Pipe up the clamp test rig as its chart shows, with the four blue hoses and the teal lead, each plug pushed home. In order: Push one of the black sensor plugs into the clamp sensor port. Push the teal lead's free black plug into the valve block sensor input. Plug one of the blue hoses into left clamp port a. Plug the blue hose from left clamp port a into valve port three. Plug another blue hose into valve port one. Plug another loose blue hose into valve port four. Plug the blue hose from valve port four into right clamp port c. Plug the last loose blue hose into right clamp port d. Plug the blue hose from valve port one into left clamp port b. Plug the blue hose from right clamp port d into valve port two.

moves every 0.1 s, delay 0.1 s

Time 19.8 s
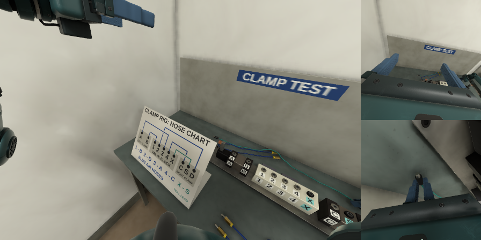C536 R681639302487588546404501472013e629576232 L478493331565517574575503434110e400546290

R479500522499485500500
R472500528500481500500e501498517
R471500528500480500500
R472500526500482500500
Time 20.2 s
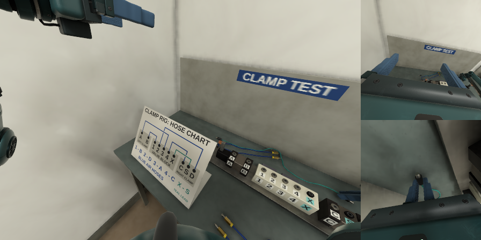C536 R673639310478588542412501452013e629576238 L478494331565517574575503434110e400546290

R475501524500484501500
R482505517500488501500
R490507510500493500500
R496506503500497500500
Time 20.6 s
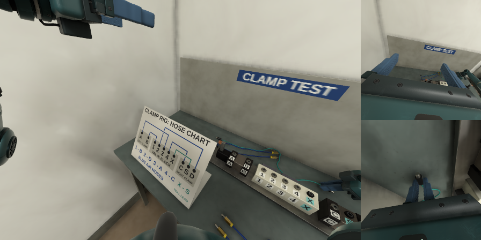C536 R663640319470588536424500435013e629576246 L478494331565517574575503434110e400546290

hold
hold
hold
R500500500500500500521
hold
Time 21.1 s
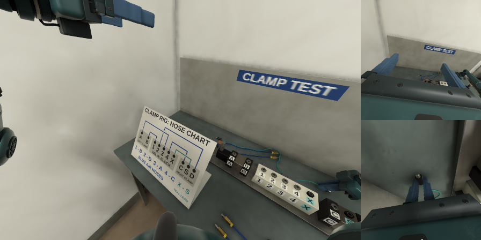C536 R663641319469588536425501434013e628577248 L478494331565517574575503434110e400546290

hold
hold
hold
hold
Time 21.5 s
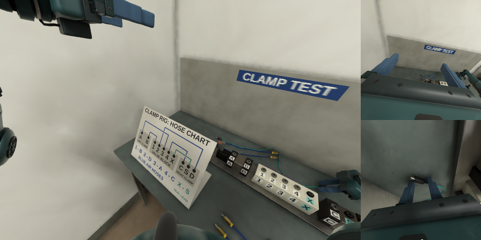C536 R663641319469588536425500434034e628577248 L478494331565517574575503434110e400546290

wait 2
R500497500
R500492501
R502485498
R506478494
